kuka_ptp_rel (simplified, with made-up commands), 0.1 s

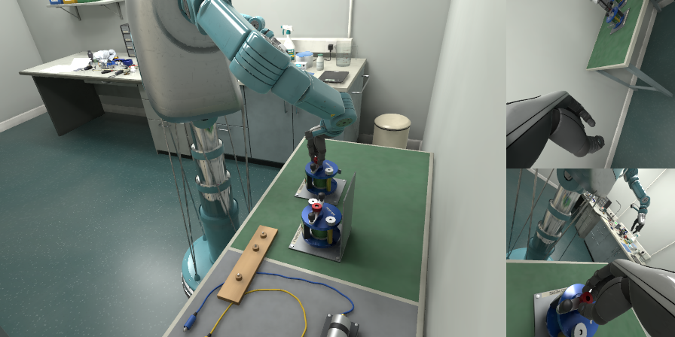R joints 7 76 -44 97 115 -47 -94, 274 -371 120, 0 0 -100, 12 99 0, 16, tips 15 32 124, 24 62 125, 6 62 125. L joints 44 67 -64 104 73 -35 -39, 459 297 210, 31 14 -94, -42 91 0, 11, tips 16 -28 124, 16 -65 125, 6 -43 74. Torso joints 491. Base. Camera -156 -1148 656, 23 81 -53, 94 -33 -9

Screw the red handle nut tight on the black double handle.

R: PTP_REL {A1 4.86, A2 -1.78, A3 -2.56, A4 -2.00, A5 -1.64, A6 -6.72, A7 -4.63}
R: GRIP(14.7)
R: SET_thumb({thumb_x 0.0, thumb_y -5.1, thumb_z 1.0})
R: SET_index({index_x 0.0, index_y 3.1, index_z 1.0})
R: SET_middle({middle_x 0.0, middle_y 3.0, middle_z 1.0})
L: PTP_REL {A1 0.12, A2 0.08, A3 0.06, A4 0.13, A5 0.05, A6 -0.15, A7 0.07}
SET_torso({t1 -1.2})
